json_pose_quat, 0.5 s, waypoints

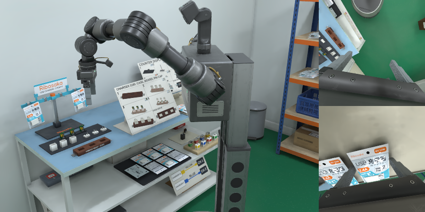R -11 -725 825, -18 19 -96, -75 -66 1, 99. L 545 204 1232, 0 0 -100, 0 100 0, 110. Base. Camera 312 1495 1703, -3 -93 -38, -100 4 -2
{"right": {"position": [-0.011, -0.725, 0.825], "rotation": [0.051, -0.904, 0.407, 0.124], "gripper": 0.099}, "left": {"position": [0.545, 0.204, 1.232], "rotation": [0.000, 0.000, -1.000, 0.000], "gripper": 0.110}, "base": [0.000, 0.000, 0.000]}

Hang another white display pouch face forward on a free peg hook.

{"right": {"position": [-0.011, -0.725, 0.823], "rotation": [0.053, -0.902, 0.410, 0.120], "gripper": 0.092}, "left": {"position": [0.546, 0.205, 1.232]}, "base": [0.000, 0.000, -0.001]}
